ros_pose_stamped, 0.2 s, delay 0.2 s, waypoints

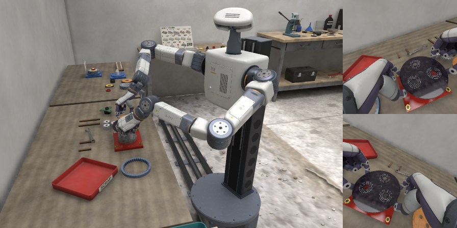R 550 -246 102, 8 26 -96, 94 -34 -1, 24, tips 13 20 124, 14 75 125, 7 44 71, -10 40 64, -21 39 57. L 595 -120 92, -15 -38 -92, -94 33 1, 28, tips 14 -17 125, 15 -76 126, 6 -44 74, -10 -40 66, -21 -39 60. Base. Camera 1007 895 705, -49 -75 -44, -83 55 -1
right_pose: {position: {x: 0.5495, y: -0.2458, z: 0.1023}, orientation: {x: -0.812, y: -0.568, z: -0.108, w: 0.082}}
right_gripper: {position: 0.0243}
right_thumb: {thumb_x: 0.0132, thumb_y: 0.0200, thumb_z: 0.1238}
right_index: {index_x: 0.0145, index_y: 0.0749, index_z: 0.1252}
right_middle: {middle_x: 0.0065, middle_y: 0.0437, middle_z: 0.0715}
right_ring: {ring_x: -0.0096, ring_y: 0.0399, ring_z: 0.0636}
right_little: {little_x: -0.0208, little_y: 0.0388, little_z: 0.0575}
left_pose: {position: {x: 0.5954, y: -0.1196, z: 0.0919}, orientation: {x: 0.565, y: -0.799, z: 0.113, w: 0.172}}
left_gripper: {position: 0.0284}
left_thumb: {thumb_x: 0.0145, thumb_y: -0.0167, thumb_z: 0.1246}
left_index: {index_x: 0.0149, index_y: -0.0765, index_z: 0.1255}
left_middle: {middle_x: 0.0062, middle_y: -0.0437, middle_z: 0.0739}
left_ring: {ring_x: -0.0099, ring_y: -0.0400, ring_z: 0.0665}
left_little: {little_x: -0.0214, little_y: -0.0392, little_z: 0.0601}
base: {forward: 0.0000, left: 0.0000, turn_left: 0.000}

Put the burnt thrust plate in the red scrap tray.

right_pose: {position: {x: 0.5490, y: -0.2428, z: 0.1041}, orientation: {x: -0.811, y: -0.569, z: -0.110, w: 0.082}}
right_gripper: {position: 0.0219}
right_thumb: {thumb_x: 0.0159, thumb_y: 0.0227, thumb_z: 0.1238}
right_index: {index_x: 0.0157, index_y: 0.0715, index_z: 0.1247}
right_middle: {middle_x: 0.0065, middle_y: 0.0437, middle_z: 0.0689}
right_ring: {ring_x: -0.0096, ring_y: 0.0409, ring_z: 0.0613}
right_little: {little_x: -0.0207, little_y: 0.0398, little_z: 0.0551}
left_pose: {position: {x: 0.5933, y: -0.1228, z: 0.0958}, orientation: {x: 0.564, y: -0.799, z: 0.115, w: 0.173}}
left_gripper: {position: 0.0257}
left_thumb: {thumb_x: 0.0190, thumb_y: -0.0187, thumb_z: 0.1245}
left_index: {index_x: 0.0155, index_y: -0.0749, index_z: 0.1255}
left_middle: {middle_x: 0.0054, middle_y: -0.0437, middle_z: 0.0744}
left_ring: {ring_x: -0.0095, ring_y: -0.0399, ring_z: 0.0663}
left_little: {little_x: -0.0210, little_y: -0.0392, little_z: 0.0604}
base: {forward: 0.0000, left: 0.0001, turn_left: 0.000}
